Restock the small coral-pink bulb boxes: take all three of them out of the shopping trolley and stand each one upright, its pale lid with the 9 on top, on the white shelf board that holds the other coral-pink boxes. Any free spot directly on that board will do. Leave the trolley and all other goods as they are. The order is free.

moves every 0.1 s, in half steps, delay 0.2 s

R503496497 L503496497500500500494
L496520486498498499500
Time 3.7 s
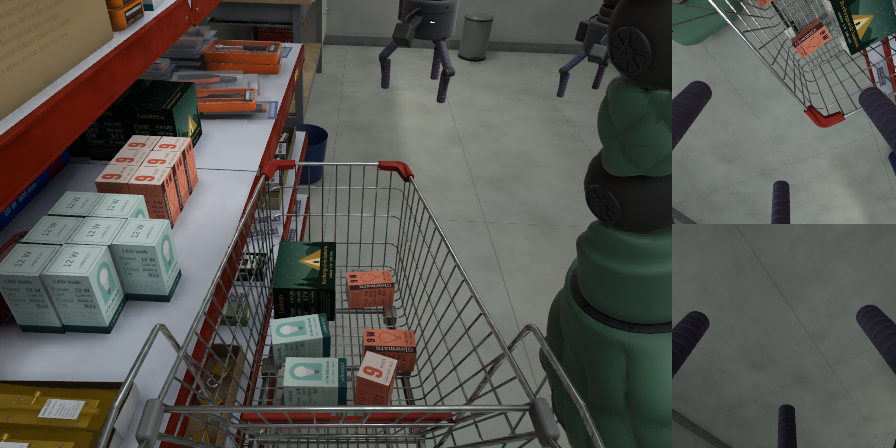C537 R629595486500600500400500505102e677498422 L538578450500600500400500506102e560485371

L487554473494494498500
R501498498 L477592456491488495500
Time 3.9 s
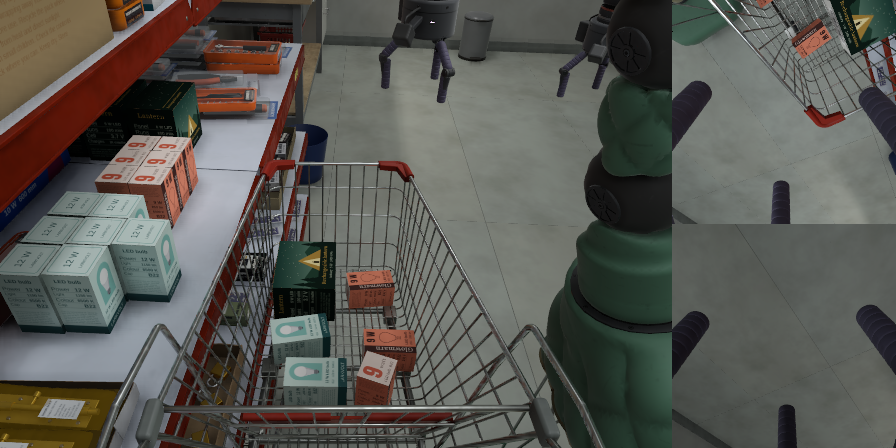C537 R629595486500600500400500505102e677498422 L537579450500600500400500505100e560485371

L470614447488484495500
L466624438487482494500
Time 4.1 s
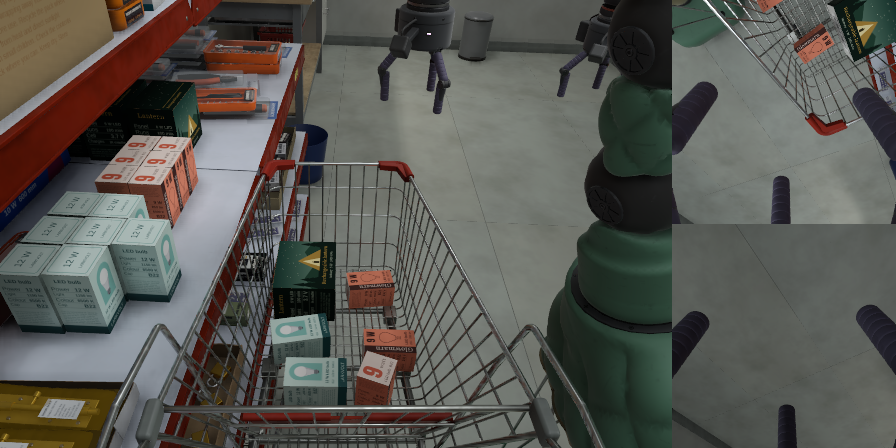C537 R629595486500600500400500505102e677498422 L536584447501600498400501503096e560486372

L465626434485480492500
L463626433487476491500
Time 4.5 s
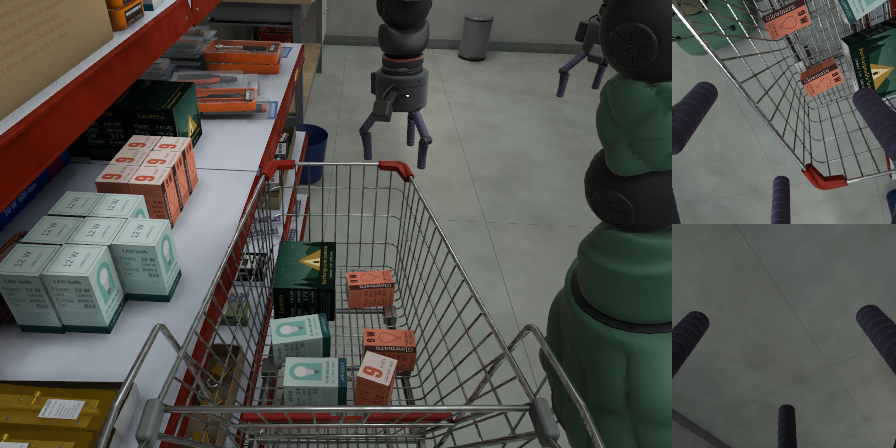C537 R629595486500600500400500505102e677498422 L529609436508599489401507490096e553490383

L467626431485472490500
L470626431488470489500
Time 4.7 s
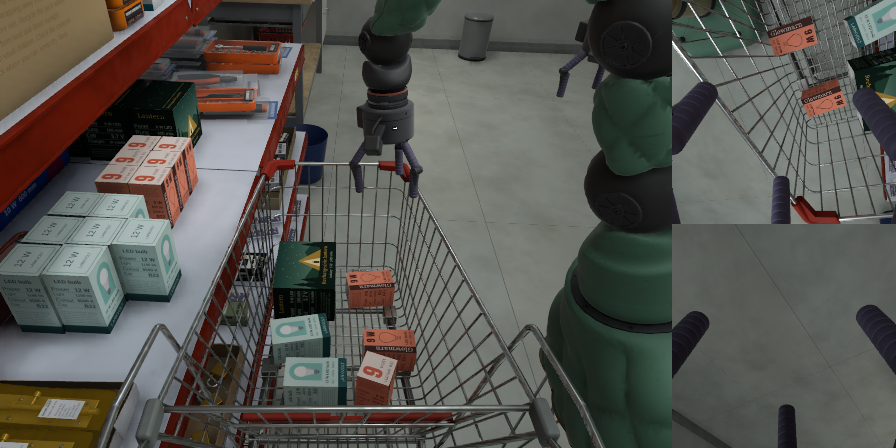C537 R629595486500600500400500505102e677498422 L526621430513598486402510481096e546495389

L474626432488470489500
L480628432489470488500
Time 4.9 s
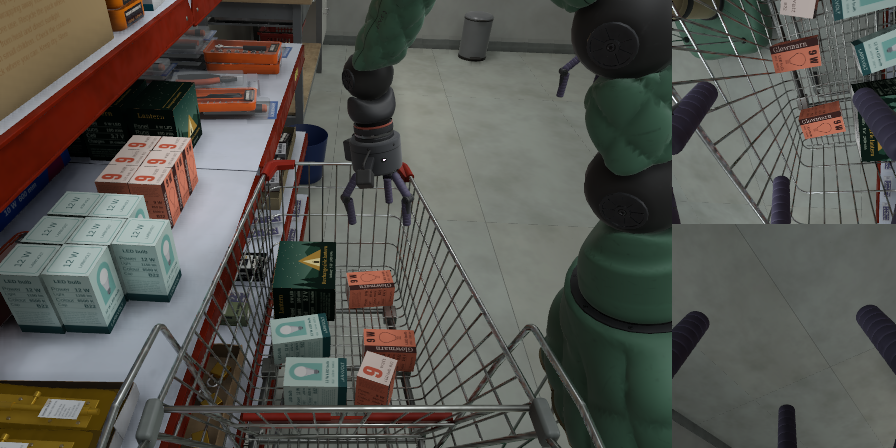C537 R629595486500600500400500505102e677498422 L523633424519597483405513472096e539501393

L487630433489470488500
L494630437491470489500
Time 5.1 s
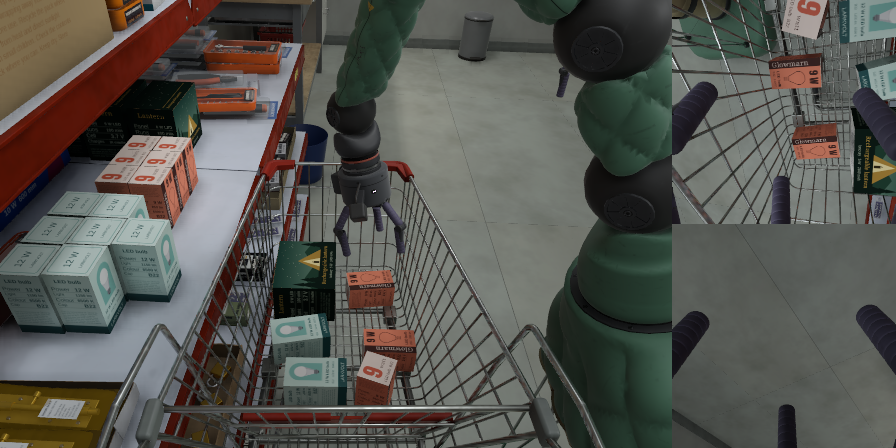C537 R629595486500600500400500505102e678498422 L521641419523596482408515465096e535505395

L499628441492470491500
L504622447494474492500
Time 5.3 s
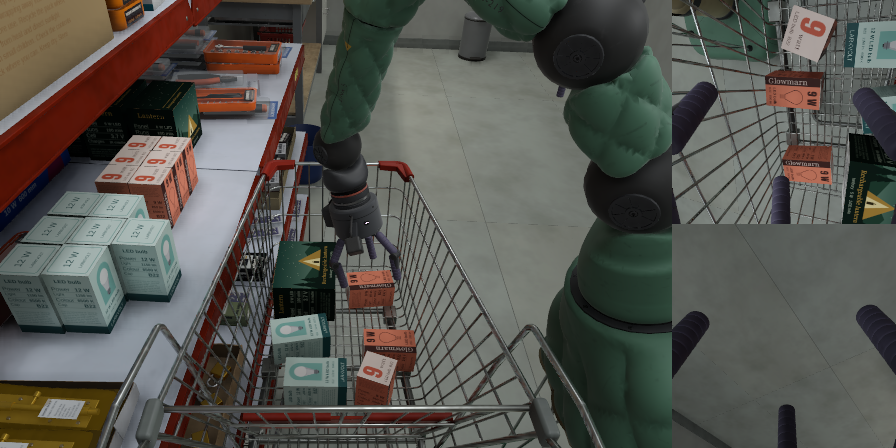C537 R629595486500600500400500505102e678498422 L520656412530593481414518453096e524518398

L505614451495478493500
L512600460497482495500
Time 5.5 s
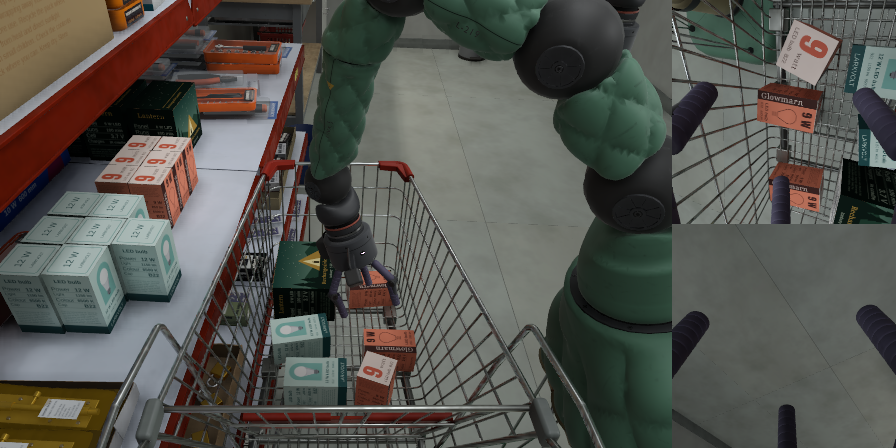C537 R629595486500600500400500505102e678498422 L520665408534592482418520447096e520523398

L515586468497484497500
L514560478498490499500
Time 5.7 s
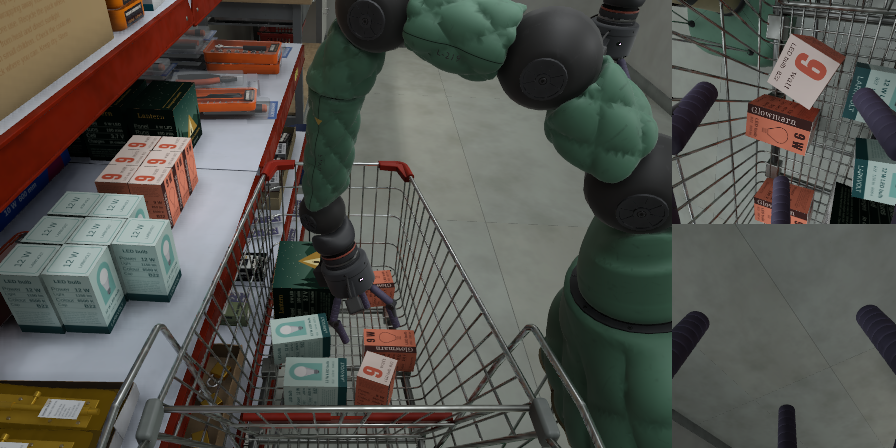C537 R629595486500600500400500505102e678498422 L520677404538591483423521440096e513537398

L511530488
L504508495
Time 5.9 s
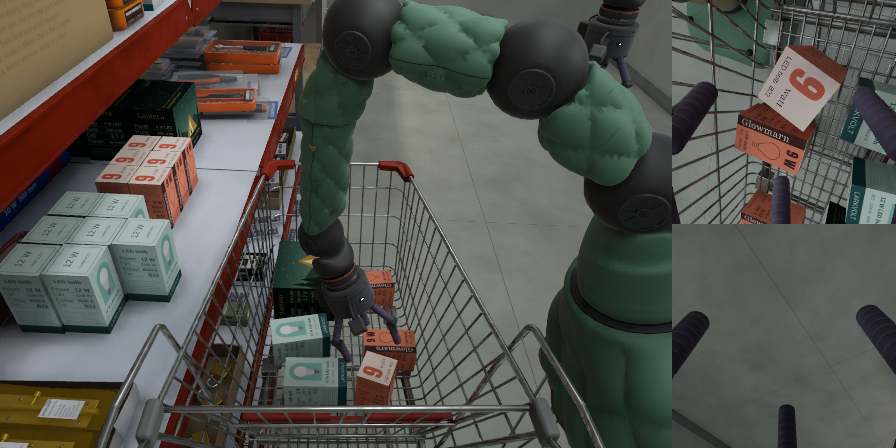C537 R629595486500600500400500505102e678498422 L522684401540590484425521437096e510543397

hold
hold
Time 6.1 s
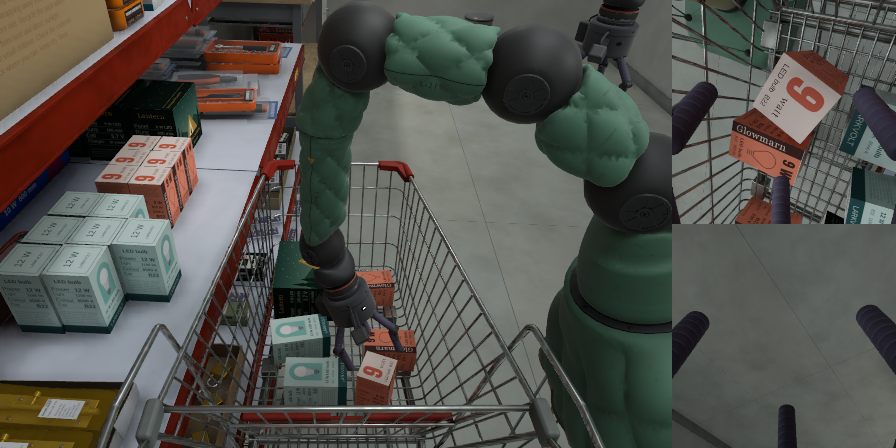C537 R629595486500600500400500505102e678498422 L522686401540590484426521437096e510545397

hold
hold
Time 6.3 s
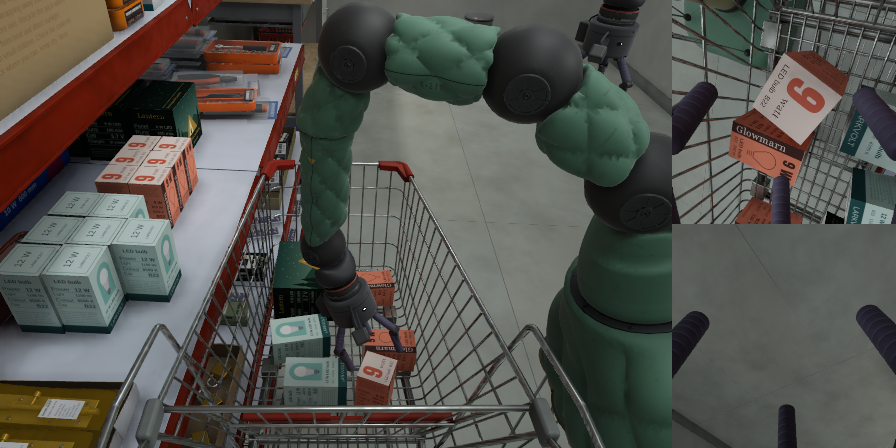C537 R629595486500600500400500505102e678498422 L522686401539591484425521437096e510545397

hold
L501492498
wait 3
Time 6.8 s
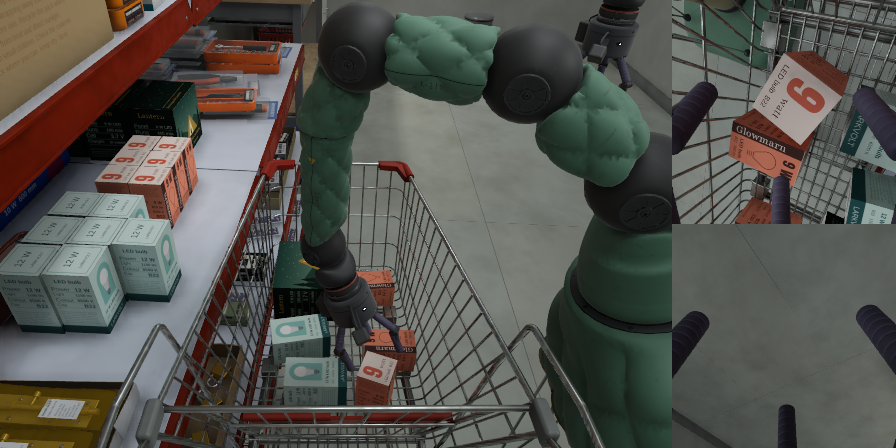C537 R629595486500600500400500505102e678498422 L522686401539591484425521437096e510544397

L503500497
L511514494500496500500
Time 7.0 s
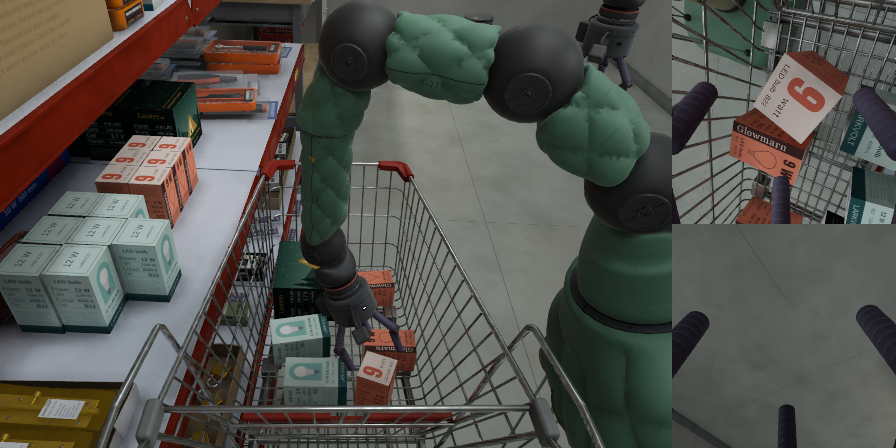C537 R629595486500600500400500505102e678498422 L522685401539591484425521437096e510544397

L521532492502494501500
L531550490502494501500
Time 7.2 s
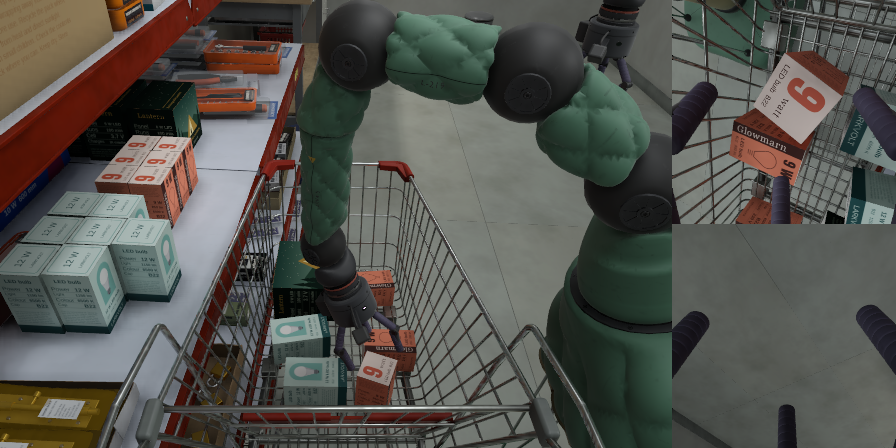C537 R629595486500600500400500505102e678498422 L523686401539591484426521436096e510545397

L531560490
L531560490500498500500
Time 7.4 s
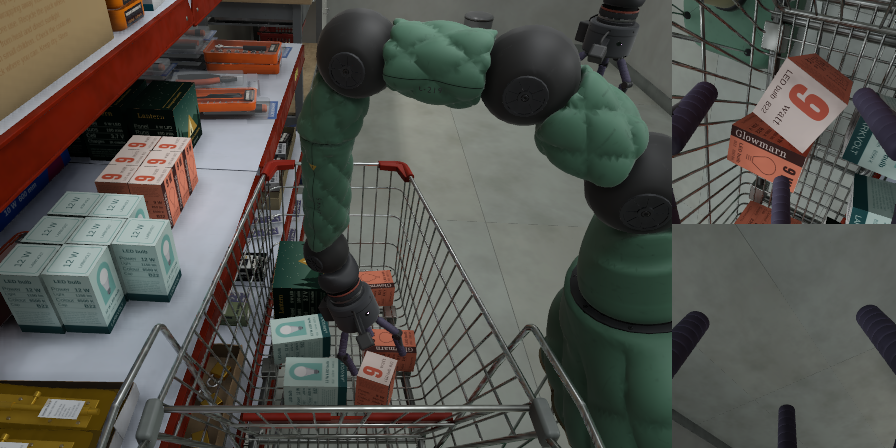C537 R629595486500600500400500505102e678498422 L525690400539591485427521435096e509548397

L526554488
L522544490
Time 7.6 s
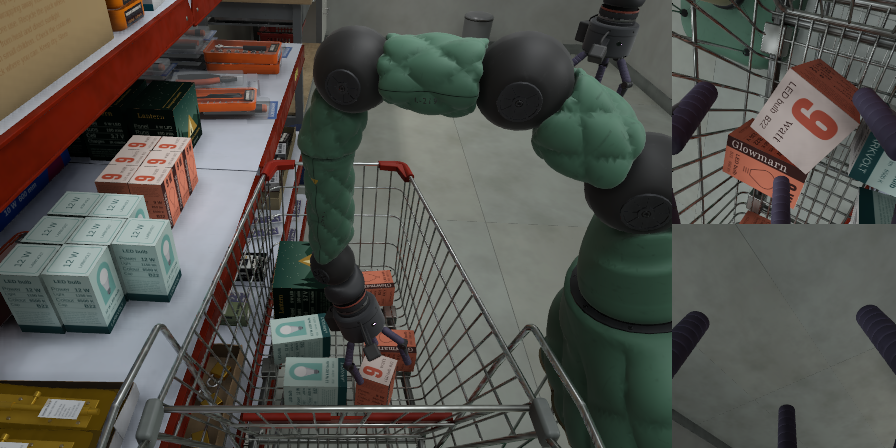C537 R629595486500600500400500505102e678498422 L528696399540591486427521435096e508554398

L518534492
L511520496
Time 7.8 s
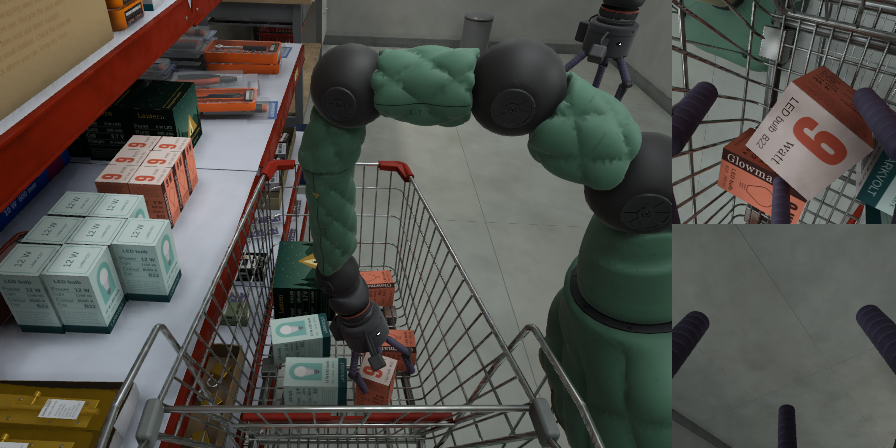C537 R629595486500600500400500505102e678498422 L530701398540591486428521434096e507558398

L507508498
hold
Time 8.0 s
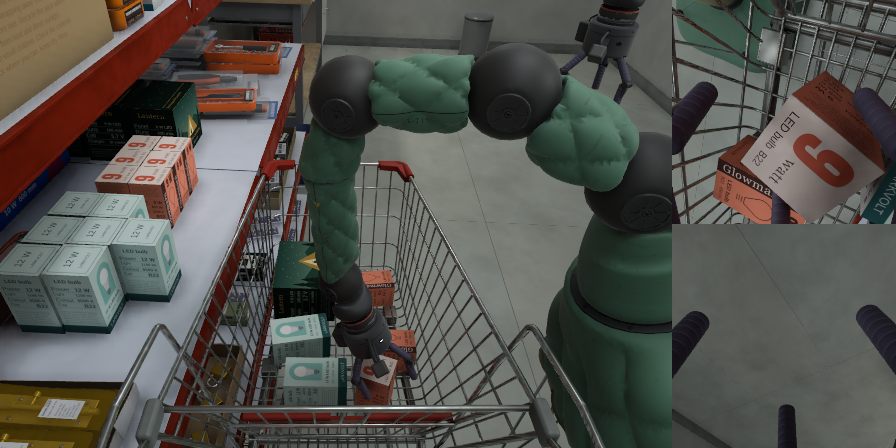C537 R629595486500600500400500505102e678498422 L531703398540591486428521434096e507560398

L501498498500500500475
hold
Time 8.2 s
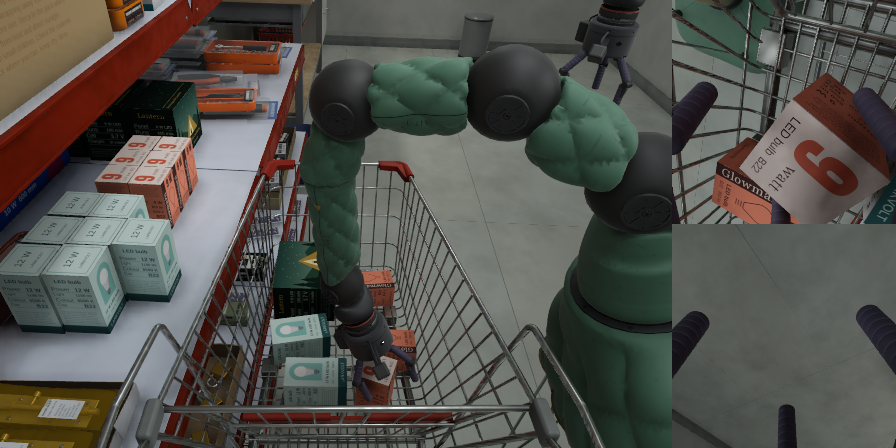C537 R629595486500600500400500505102e678498422 L531704398540591486428521434096e507561398

hold
hold
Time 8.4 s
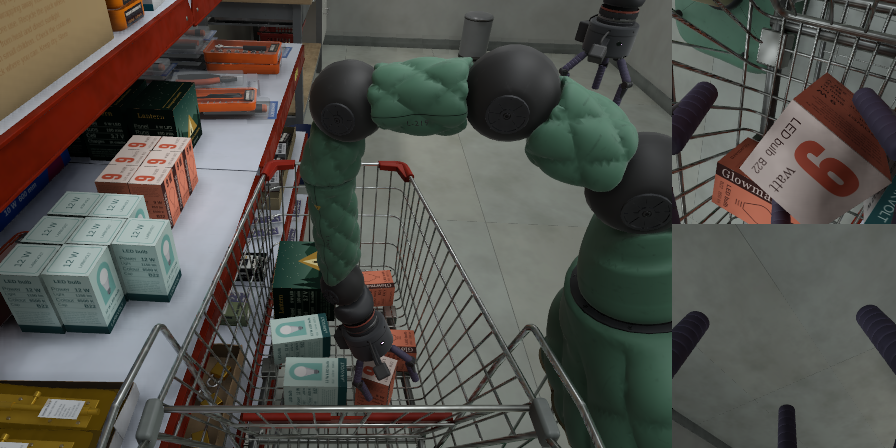C537 R629595486500600500400500505102e678498422 L531704398540591486428521434096e507561398

hold
hold
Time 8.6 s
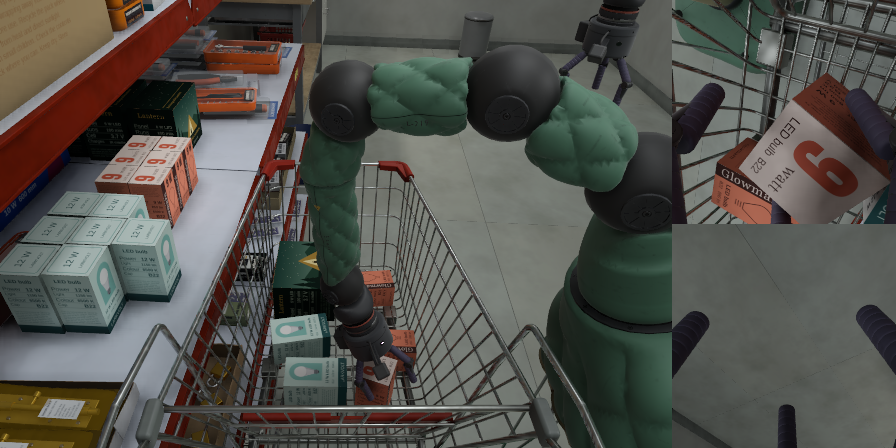C537 R629595486500600500400500505102e678498422 L531704398540591486428521434074e507561398

hold
L501496498500500500496
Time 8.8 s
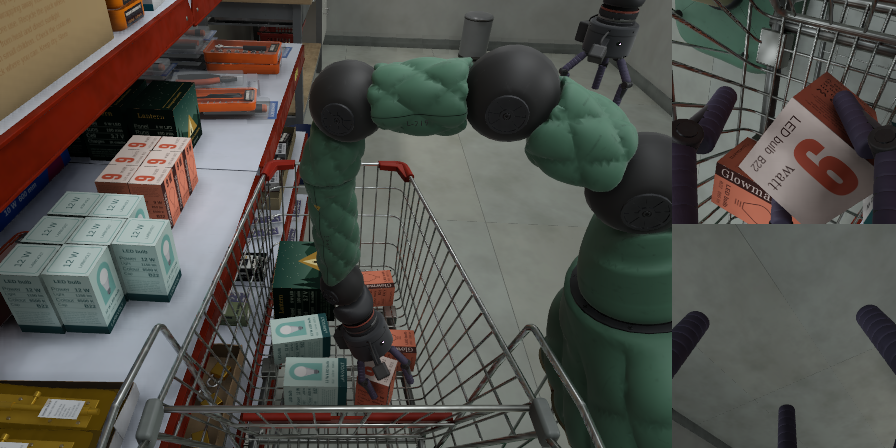C537 R629595486500600500400500505102e678498422 L531704398540591486428521434073e507561398

hold
hold
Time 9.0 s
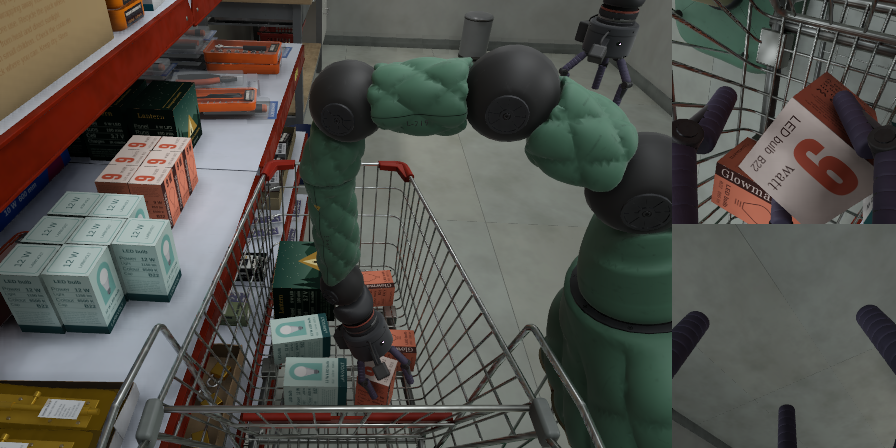C537 R629595486500600500400500505102e678498422 L531704398540591486428521434073e507561398

hold
hold
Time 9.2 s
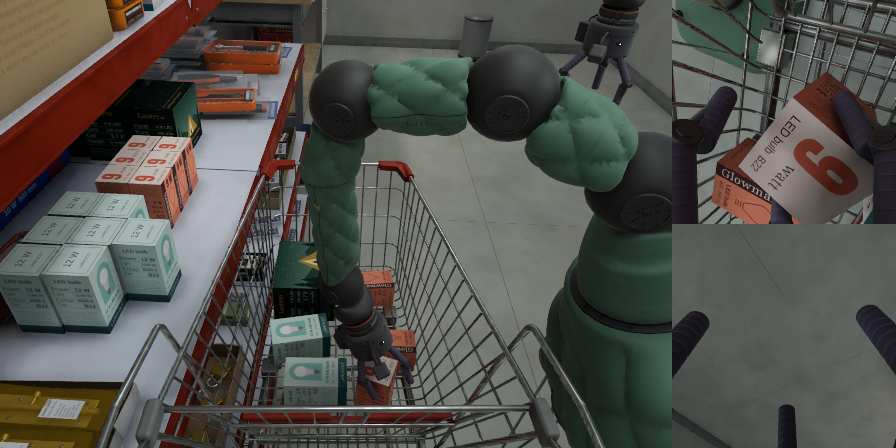C537 R629595486500600500400500505102e678498422 L531704398540591485428521434073e507561398

hold
L503470497502504501500
L503442497502508501500
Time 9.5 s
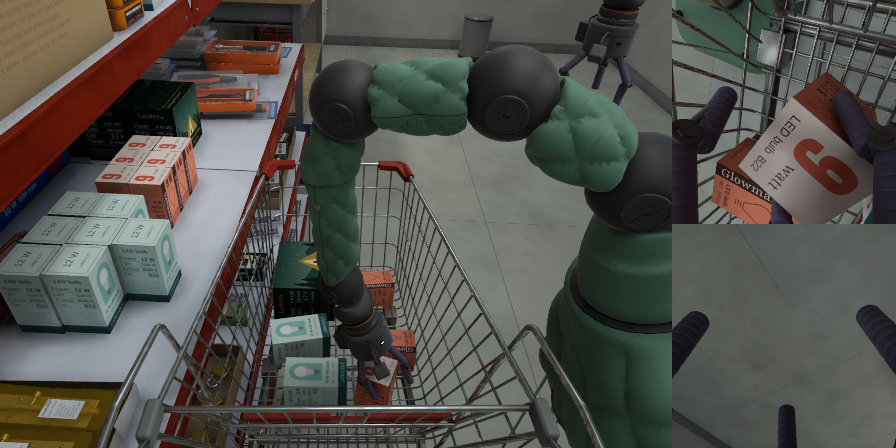C537 R629595486500600500400500505102e678498422 L531704398540591485428521434073e507561398

L503408500502514501500
L504386501500520500500
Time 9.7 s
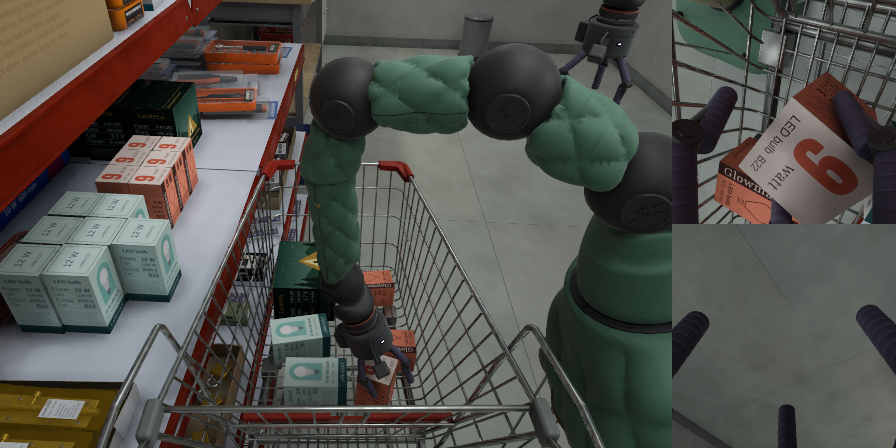C537 R629595486500600500400500505102e678498422 L531700398539591485426521436073e508557398

L503364505498524499500
L502350507498528499500
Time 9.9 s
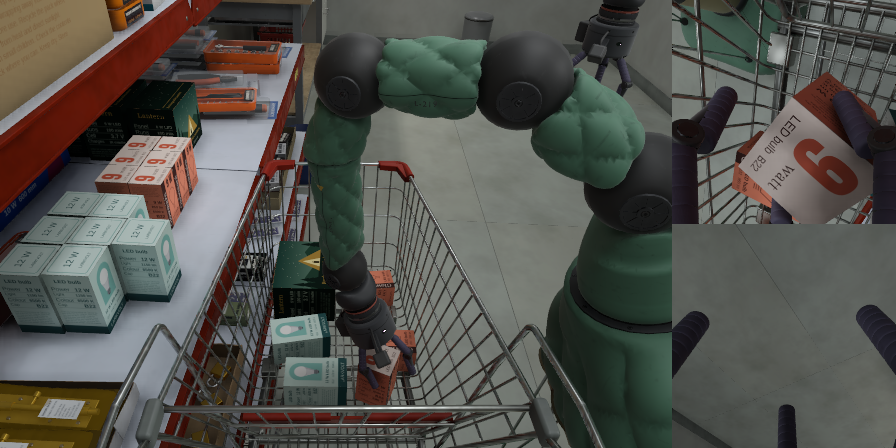C537 R629595486500600500400500505102e678498422 L531691398538591483423521440073e510548398

L499344513498532499500
L497344516498536499500
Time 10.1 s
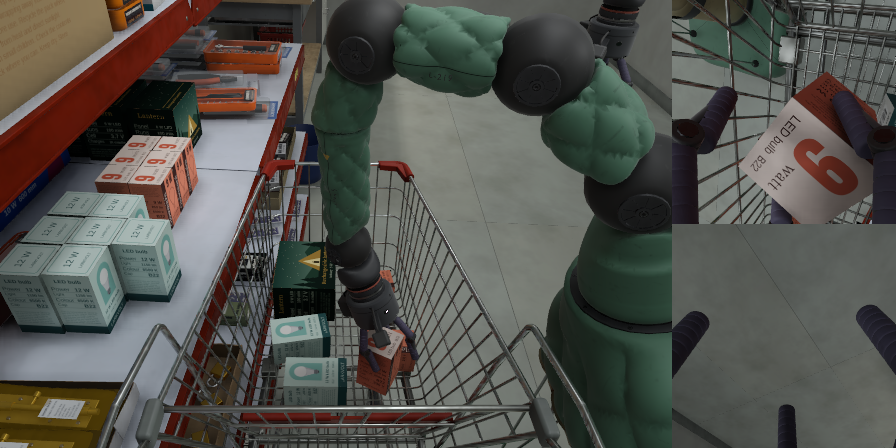C537 R629595486500600500400500505102e678498422 L531678399536591480418521446073e515536398

L489346525498540499500
L478348531498540499500
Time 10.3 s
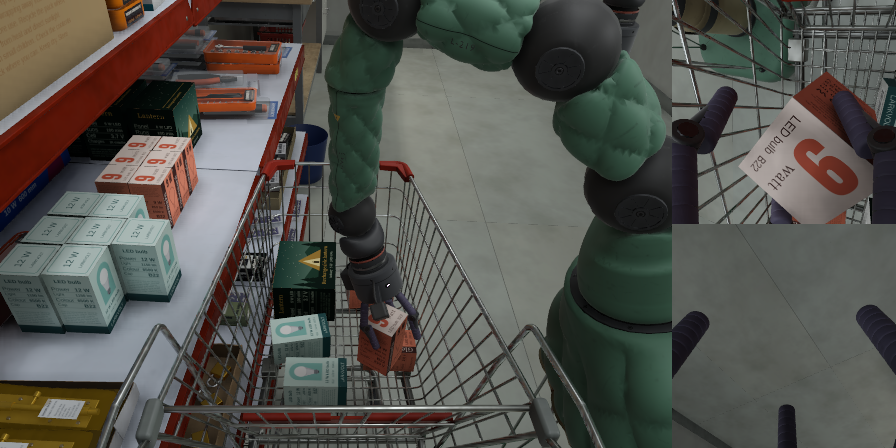C537 R629595486500600500400500505102e677498422 L531664400534591476413520455073e521524397

L460356542500542497500
L444364549500544497500
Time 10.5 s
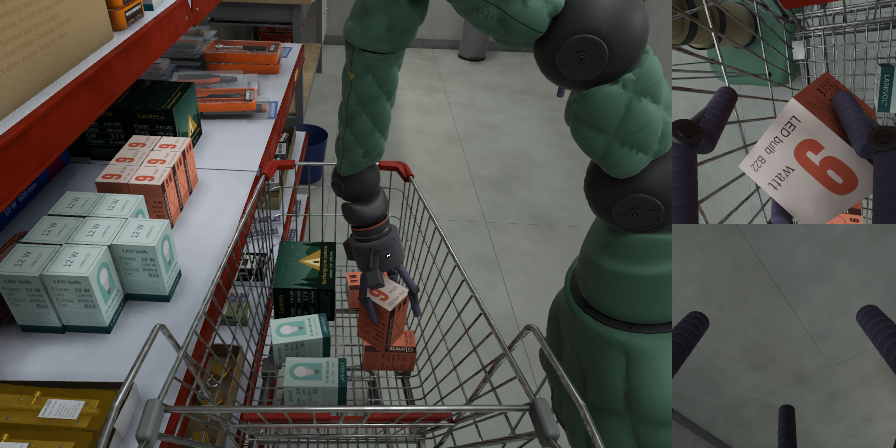C537 R629595486500600500400500505102e677498422 L529651403530591472408520467073e528513396

L423378555500544497500
L407390560500546500500
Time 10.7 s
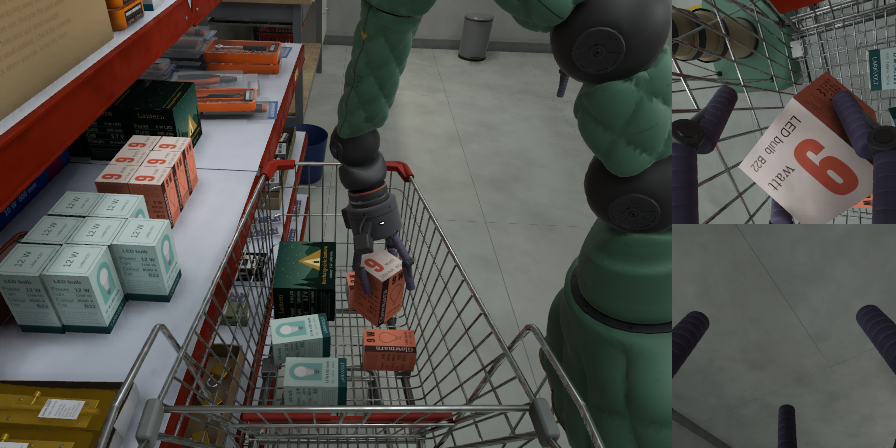C537 R629595486500600500400500505102e677498422 L525639407527591468404521479073e534506394

L393406561500546500500
L385416561500548500500
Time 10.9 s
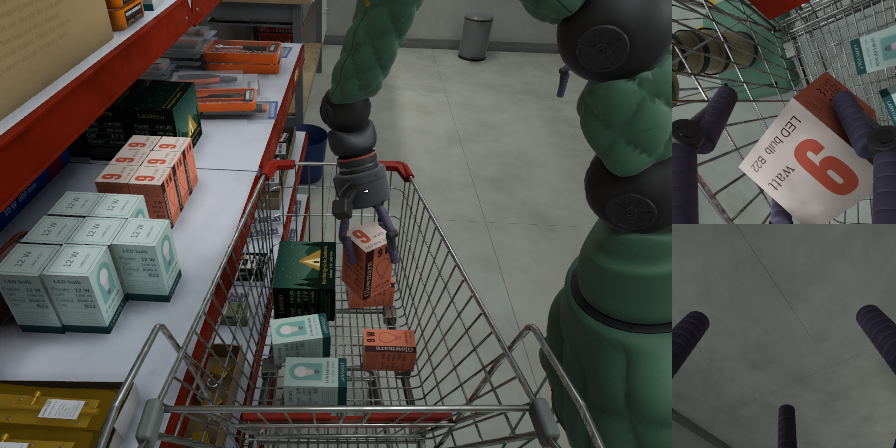C537 R629595486500600500400500505102e677498422 L517629412522591465403521492073e537503394

L376428562500548500500
L372436561499548502500
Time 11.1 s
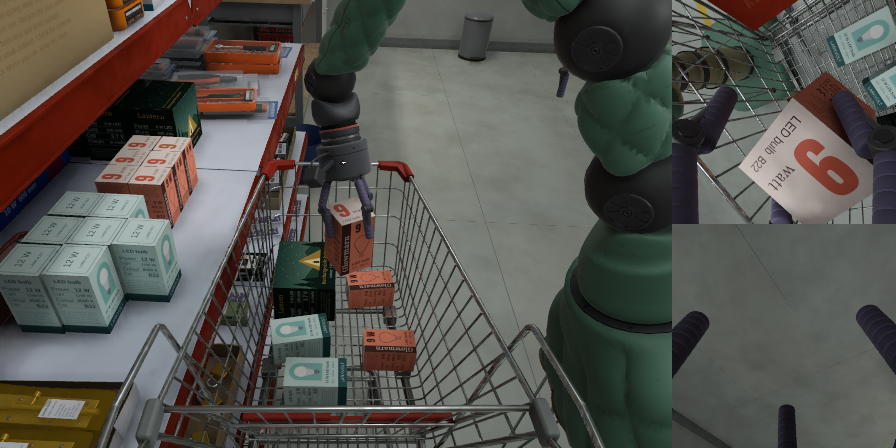C537 R629595486500600500400500505102e677498422 L510623416518591463402521503073e537502394

L366444558499546502500
L363452556499546502500
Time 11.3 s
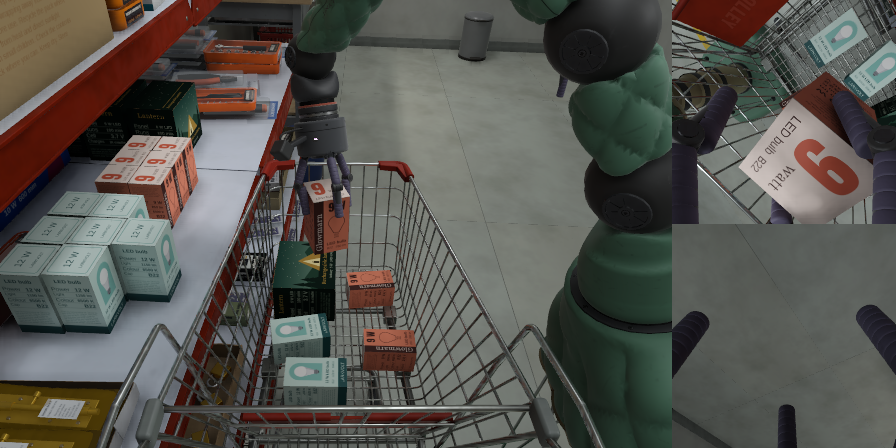C537 R629595486500600500400500505102e678498422 L495616423512591460405521521073e534505398

L360460553502544501500
L357470547502544501500
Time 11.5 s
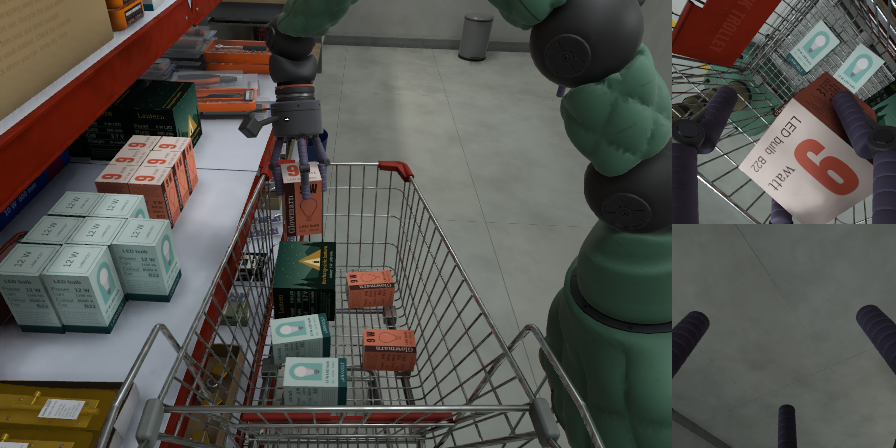C537 R629595486500600500400500505102e678498422 L486613427507591458407522531073e533506400

L354486539500542503500
L353502531500540503500
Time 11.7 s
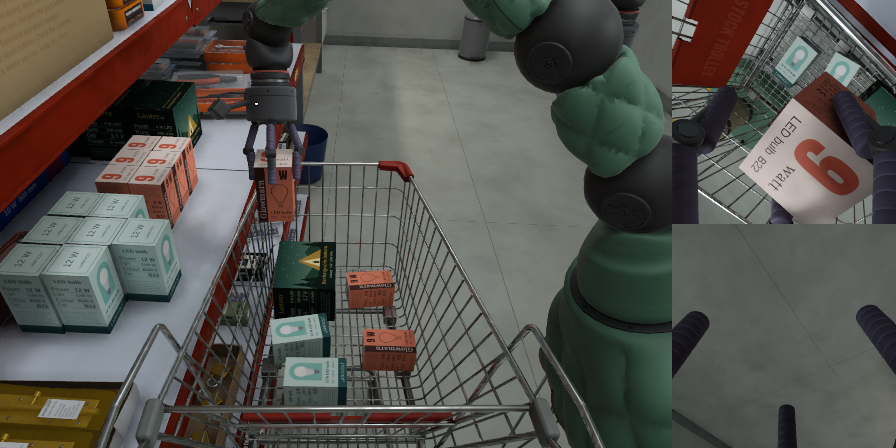C537 R629595486500600500400500505102e678498422 L470609433500591458414522546073e527513405

L364530519500534503500
L381552508500530503500
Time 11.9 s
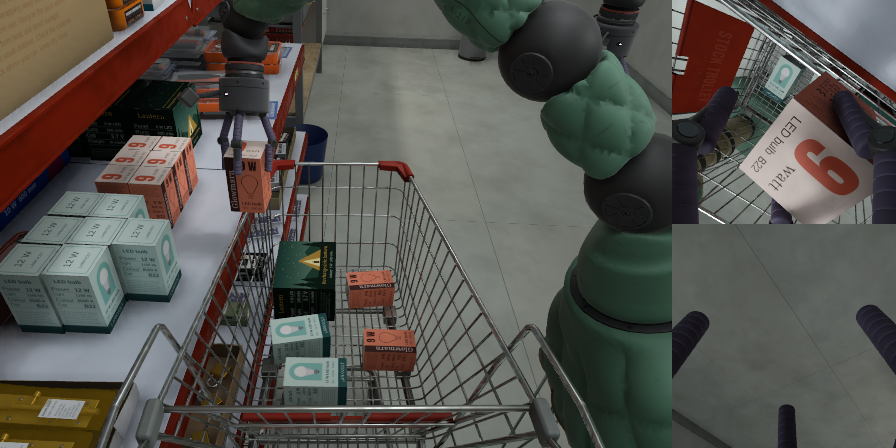C537 R629595486500600500400500505102e678498422 L461609436496591458419522554073e525517407

L412574500500522503500
L440582495500514503500
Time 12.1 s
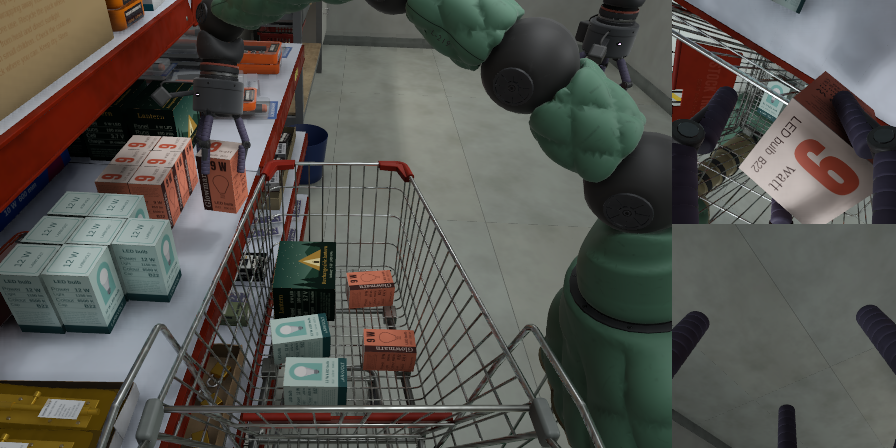C537 R629595486500600500400500505102e678498422 L446613438491591459426522563073e518530412

L466580494
L483570493
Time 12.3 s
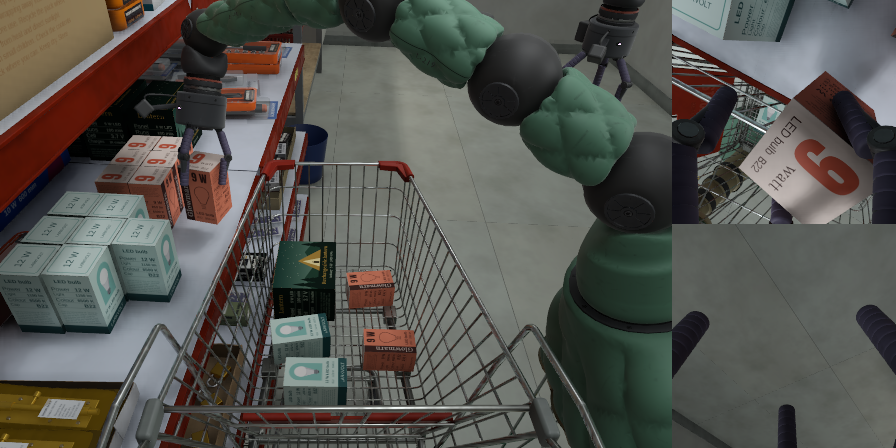C537 R629595486500600500400500505102e678498422 L441618438489590459429522567072e516534413

L494556495
L500540497
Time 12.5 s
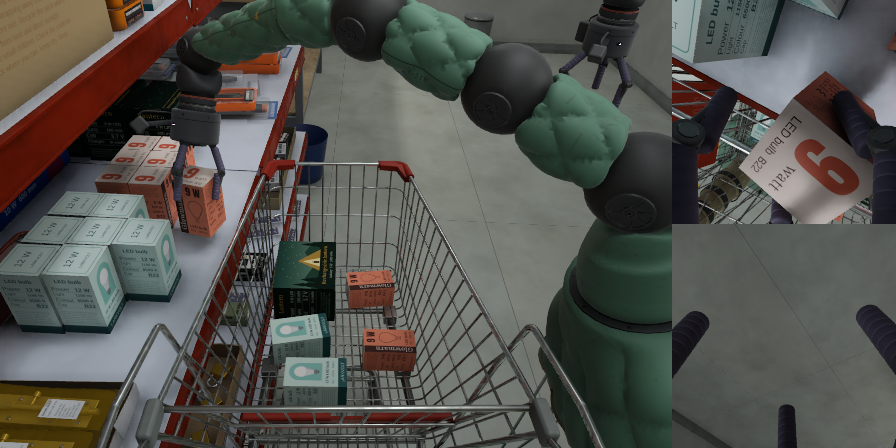C537 R629595486500600500400500505102e678498422 L437627438488590459430522568072e513543414

L501522498
L503508497
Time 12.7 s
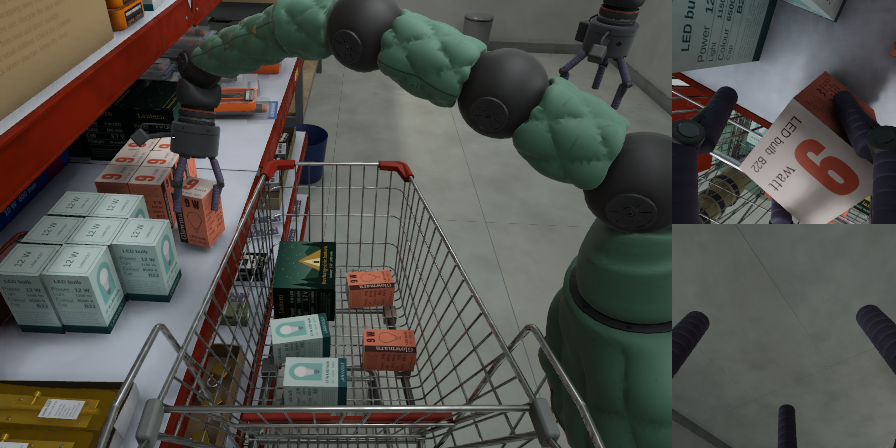C537 R629595486500600500400500505102e678498422 L437631437488590459430521568072e512545415

hold
hold
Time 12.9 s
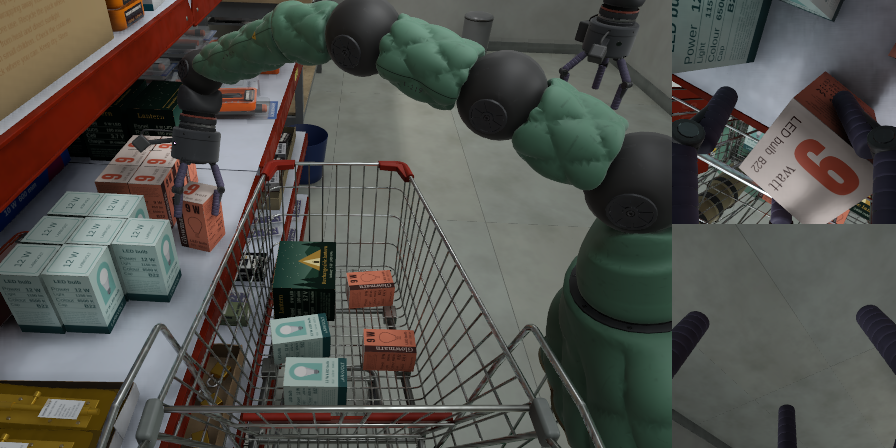C537 R629595486500600500400500505102e678498422 L437633437488590459430521568072e512546415

L503498497500500500523
hold
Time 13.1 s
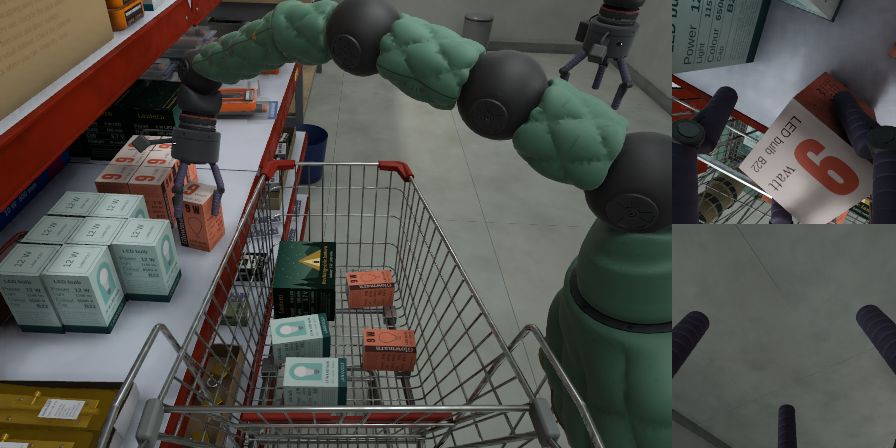C537 R629595486500600500400500505102e678498422 L437633437488591460430521568072e512546415

hold
hold
hold
